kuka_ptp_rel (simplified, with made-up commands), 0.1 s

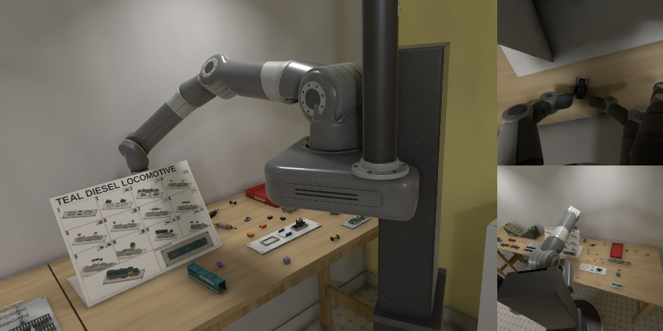R joints 25 80 36 58 -62 65 -56, 749 -97 44, -1 0 -100, 63 77 -1, 23, tips 0 -24 158, 30 125 157, 0 22 160, -30 124 158. Torso joints 962. Base. Camera -180 792 596, 48 -83 -29, -87 -48 -9

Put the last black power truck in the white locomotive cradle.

PTP_REL {A1 -0.13, A2 0.10, A3 -0.03, A4 -0.17, A5 0.01, A6 0.05, A7 -0.01}
GRIP(23.9)
